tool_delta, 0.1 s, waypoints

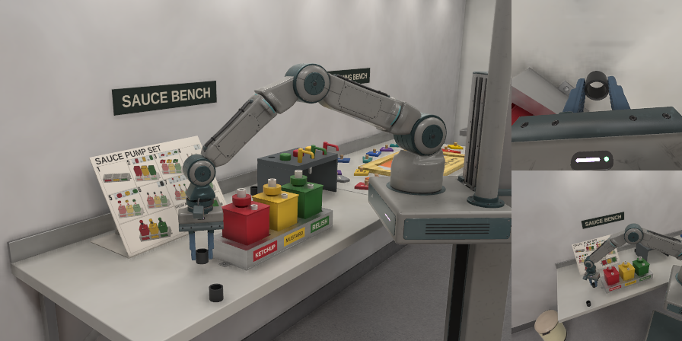R -144 519 1163, -1 100 0, -99 -1 -15, 32. Base. Camera 564, 0 25 97, 100 1 0

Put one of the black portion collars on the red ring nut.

R493490429500500500496 B500500500
